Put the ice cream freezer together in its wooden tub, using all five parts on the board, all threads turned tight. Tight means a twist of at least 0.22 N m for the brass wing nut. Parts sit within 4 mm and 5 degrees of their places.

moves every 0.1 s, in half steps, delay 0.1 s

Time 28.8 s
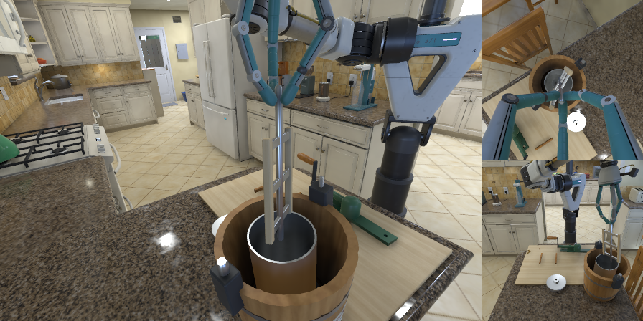C526 R514522326496597478412507548005t500489699i506504699m493505699e511483425

R502524497515498491500
R502514494523498486500
R503510492526498486500
R501518491524498489500
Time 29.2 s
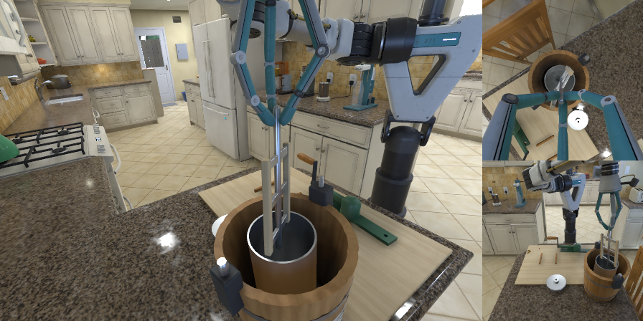C526 R513527326500599483412508547005t500489699i506504699m493505699e512485421

R500526488520498491500
R500538486
R500544481508500498500
R499548480
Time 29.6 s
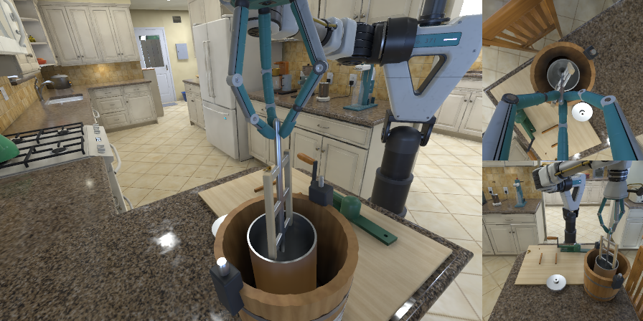C526 R513532324507600497412507547005t500489699i506504699m493505699e517486411

R499550480
R502558487501500503500
R507566493
R510572499
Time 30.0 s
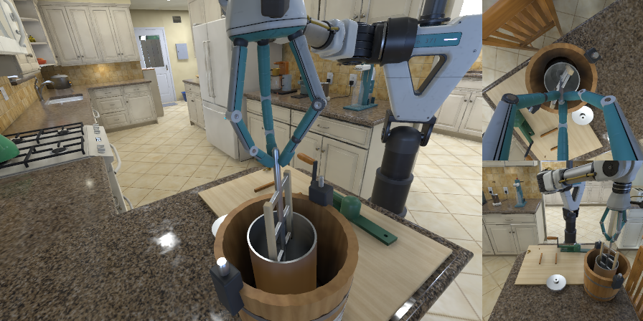C526 R512541321507600500412506548005t500489699i506504699m493505699e519490408

R512574500t501512495i489492495m512490494
R511572502497500501500
R511566502
R511558505
